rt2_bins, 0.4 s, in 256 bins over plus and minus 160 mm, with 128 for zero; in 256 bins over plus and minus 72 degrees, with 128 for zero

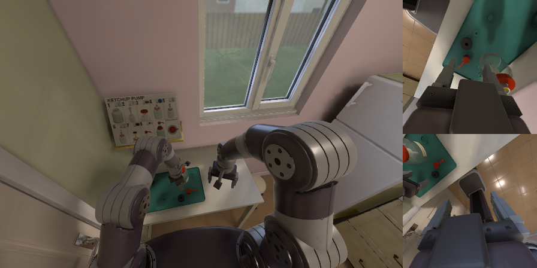R 319 -131 396, 0 1 -100, -33 -94 -1, 94. L 442 92 178, -1 0 -100, 88 47 -1, 65. Base. Camera 25 -9 979, 73 -7 -68, -10 -99 0

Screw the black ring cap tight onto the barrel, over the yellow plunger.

0 128 128 128 128 128 128 0 116 128 61 128 129 160 77 128 128 128
